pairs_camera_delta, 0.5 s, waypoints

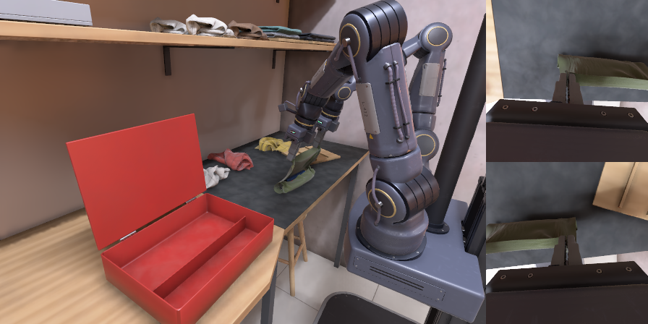R 288 -69 1070, -22 82 52, 65 -27 71, 3. L 164 -19 931, -23 82 52, 65 -27 71, 3. Base. Camera 471, 2 -93 -38

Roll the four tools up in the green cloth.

R: position x=+20 y=+21 z=-10 rotation rx=+5.6 ry=-2.4 rz=+6.2 grip=+3 | L: position x=+20 y=+21 z=-11 rotation rx=+5.4 ry=-2.4 rz=+6.0 grip=+3 | base forward=+0 left=+0 turn_left=+0.0
